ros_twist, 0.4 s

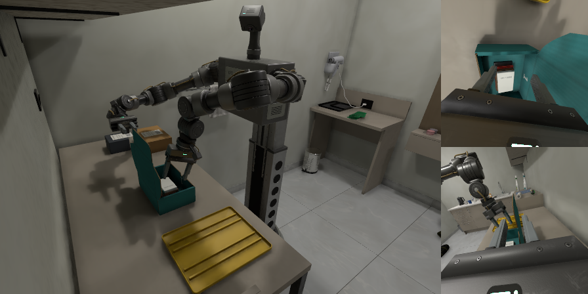R 644 -65 262, 0 100 0, 100 0 0, 31. L 558 167 133, 31 -10 -94, 93 -15 32, 73. Base. Camera 867 902 633, -52 -74 -43, -82 57 2

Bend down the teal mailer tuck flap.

right_twist: {linear: {x: 0.000, y: 0.000, z: 0.000}, angular: {x: 0.00, y: 0.00, z: 0.00}}
right_gripper: {position: 0.031}
left_twist: {linear: {x: 0.006, y: 0.239, z: 0.071}, angular: {x: -0.19, y: -0.85, z: -0.45}}
left_gripper: {position: 0.072}
cmd_vel: {linear: {x: 0.000, y: 0.000}, angular: {z: 0.000}}
